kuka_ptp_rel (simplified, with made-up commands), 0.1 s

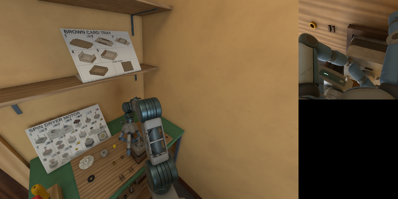R joints 2 -2 25 101 -32 76 138, 513 65 98, -39 13 -91, -32 -95 0, 10, tips 0 -15 127, 106 0 152, 0 14 126, -105 0 152. Torso joints 581. Base. Camera 24 129 728, 80 -33 -50, -38 -93 0

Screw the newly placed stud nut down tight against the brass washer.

PTP_REL {A1 0.24, A2 -0.79, A3 0.42, A4 -0.62, A5 0.56, A6 0.48, A7 -1.38}
GRIP(12.8)
SET_index({index_x 3.6, index_y 0.0, index_z -3.3})
SET_ring({ring_x -4.3, ring_y 0.0, ring_z -3.3})
